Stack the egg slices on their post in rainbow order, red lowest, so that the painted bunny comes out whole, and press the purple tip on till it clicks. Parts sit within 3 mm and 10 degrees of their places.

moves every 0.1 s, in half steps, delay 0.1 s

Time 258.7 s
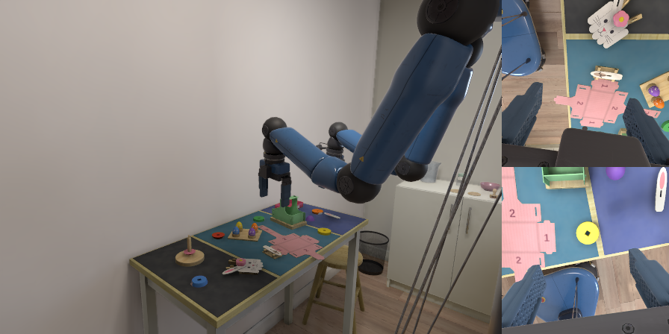C511 R578581568490599511570499572094e628547500 L514573491502600510439493579094e558540424

hold
B502498498
B506492493
B511484486
B516476479
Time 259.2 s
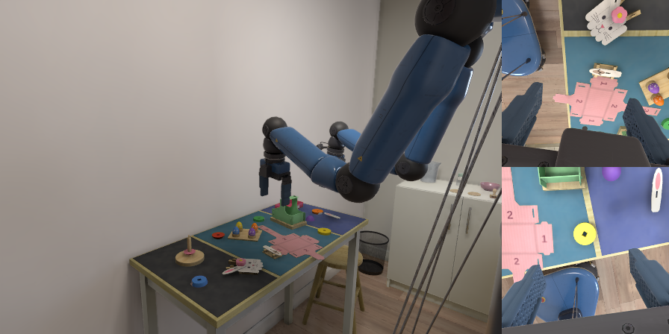C511 R579580571490599511571499571094e628547502 L515573494502599510440493580094e557540426

R502506511 L502502511 B521469472
B525463467
B527459463
B529455460
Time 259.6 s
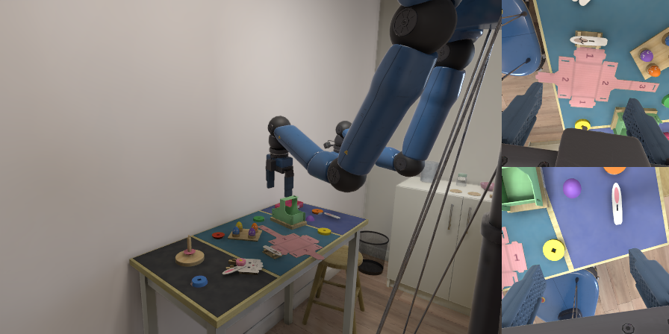C511 R593580593491599512577499564094e635547517 L522573522503599510447493585094e558540447

B531453457
B532452456
B531452457
B530454459
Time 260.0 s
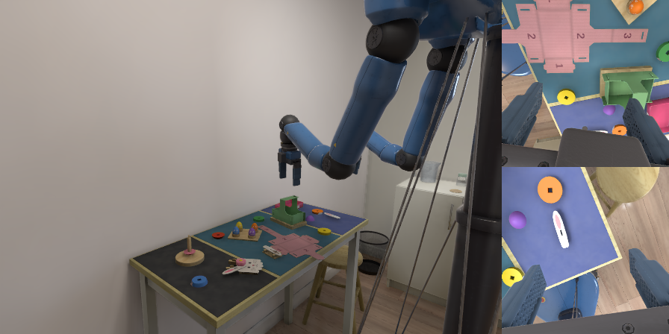C511 R620580624493599513585499552094e651547546 L539573565504600509460493592094e564540489

B528457461
B526462465
B522467470
B518474476
